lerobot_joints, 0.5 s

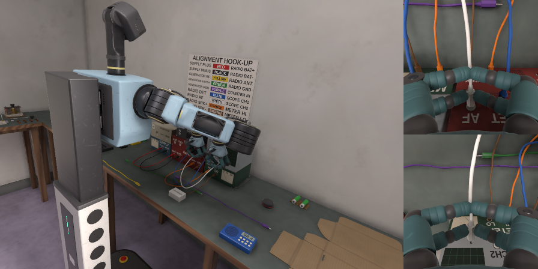R joints 61 66 -79 116 70 -79 -39, 413 -260 909, 4 0 -100, 0 100 0, 0, tips 19 -5 107, 19 5 107, -19 11 107, -19 -10 107. L joints 70 -4 -91 63 70 -81 -22, 466 -86 884, 4 0 -100, 2 100 0, 0, tips 19 5 107, 19 -5 107, -19 -10 108, -19 11 107. Torso joints 760. Base. Camera -402 -761 1403, 76 57 -32, 62 -78 10
{"right_j1.pos": 61.0, "right_j2.pos": 65.8, "right_j3.pos": -79.5, "right_j4.pos": 116.5, "right_j5.pos": 70.5, "right_j6.pos": -79.3, "right_j7.pos": -38.8, "right_grip.pos": 0, "right_thumb_x.pos": 18.6, "right_thumb_y.pos": -4.9, "right_thumb_z.pos": 106.8, "right_index_x.pos": 18.6, "right_index_y.pos": 5.5, "right_index_z.pos": 107.2, "right_middle_x.pos": -18.6, "right_middle_y.pos": 10.9, "right_middle_z.pos": 107.5, "right_ring_x.pos": -18.6, "right_ring_y.pos": -10.0, "right_ring_z.pos": 107.2, "left_j1.pos": 70.2, "left_j2.pos": -4.4, "left_j3.pos": -90.9, "left_j4.pos": 63.5, "left_j5.pos": 69.6, "left_j6.pos": -80.9, "left_j7.pos": -21.6, "left_grip.pos": 0, "left_thumb_x.pos": 18.6, "left_thumb_y.pos": 4.8, "left_thumb_z.pos": 106.9, "left_index_x.pos": 18.6, "left_index_y.pos": -5.5, "left_index_z.pos": 107.1, "left_middle_x.pos": -18.6, "left_middle_y.pos": -10.4, "left_middle_z.pos": 107.6, "left_ring_x.pos": -18.6, "left_ring_y.pos": 10.6, "left_ring_z.pos": 107.5, "t1.pos": 759.7, "forward.pos": 0.0, "left.pos": 0.0, "turn_left.pos": 0.0}

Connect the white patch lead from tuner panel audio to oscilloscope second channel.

{"right_j1.pos": 61.1, "right_j2.pos": 65.4, "right_j3.pos": -79.5, "right_j4.pos": 115.7, "right_j5.pos": 70.6, "right_j6.pos": -79.3, "right_j7.pos": -39.1, "right_grip.pos": 0, "right_thumb_x.pos": 18.7, "right_thumb_y.pos": 3.2, "right_thumb_z.pos": 100.0, "right_index_x.pos": 18.6, "right_index_y.pos": -8.1, "right_index_z.pos": 95.6, "right_middle_x.pos": -18.6, "right_middle_y.pos": -3.9, "right_middle_z.pos": 95.9, "right_ring_x.pos": -18.6, "right_ring_y.pos": 4.9, "right_ring_z.pos": 95.2, "left_j1.pos": 70.2, "left_j2.pos": -4.9, "left_j3.pos": -90.5, "left_j4.pos": 61.5, "left_j5.pos": 69.6, "left_j6.pos": -80.6, "left_j7.pos": -23.0, "left_grip.pos": 0, "left_thumb_x.pos": 18.6, "left_thumb_y.pos": -3.8, "left_thumb_z.pos": 100.0, "left_index_x.pos": 18.6, "left_index_y.pos": 8.3, "left_index_z.pos": 94.9, "left_middle_x.pos": -18.6, "left_middle_y.pos": 4.4, "left_middle_z.pos": 95.3, "left_ring_x.pos": -18.6, "left_ring_y.pos": -4.1, "left_ring_z.pos": 96.0, "t1.pos": 759.6, "forward.pos": 0.0, "left.pos": 0.0, "turn_left.pos": 0.0}
